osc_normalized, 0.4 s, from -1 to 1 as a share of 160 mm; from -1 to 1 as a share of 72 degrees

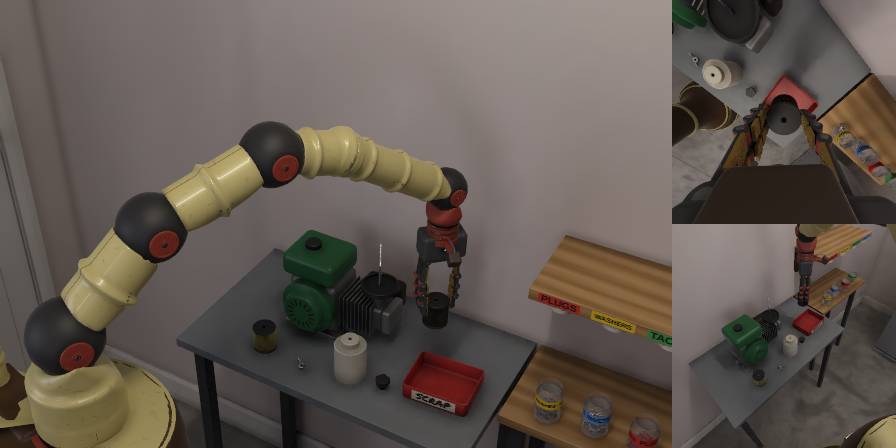R 764 -185 231, -1 1 -100, 85 -52 -1, 50. Camera -454 -1113 1483, 58 58 -57, 70 -71 -1

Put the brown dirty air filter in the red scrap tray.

[-0.022, -0.239, -0.549, 0.001, -0.001, -0.112, 0.38]
